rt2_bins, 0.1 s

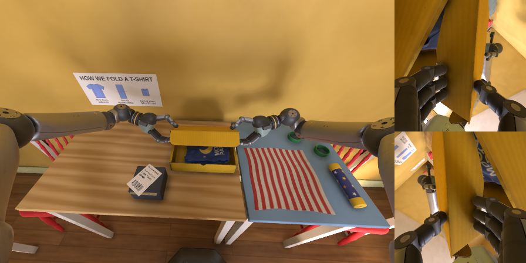R 590 -152 152, -19 94 -27, -55 -33 -77, 41, tips 0 -30 145, 23 28 146, 0 28 147, -23 28 146. L 591 126 154, -21 -94 -27, 55 -34 76, 41, tips 0 30 145, 23 -29 147, 0 -28 146, -23 -28 146. Base. Head 2 46. Camera 137 2 632, 69 2 -72, 3 -100 0

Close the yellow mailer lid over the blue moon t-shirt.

0 126 128 125 125 121 129 175 128 128 128 128 128 128 128 128 128 128 128 128 126 128 124 131 121 126 177 128 128 128 128 128 128 128 128 128 128 128 128 128 128 128 128 128
